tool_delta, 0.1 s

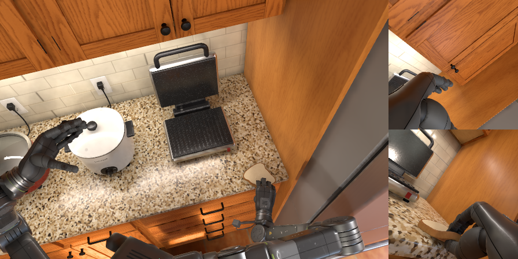R 166 1209 453, 6 66 75, 14 -75 64, 4, tips 15 36 124, 21 54 125, 4 55 125, -13 49 121, -27 51 109. L -326 590 331, 100 -8 5, 6 11 -99, 96, tips 15 12 123, 21 -106 124, 4 -106 125, -13 -107 122, -28 -104 102. Camera 1232, -7 85 52, 100 9 0

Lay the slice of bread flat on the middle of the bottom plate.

R502508496500500500497t500501499i500499499m500500500r500500500l500500500 L500500500
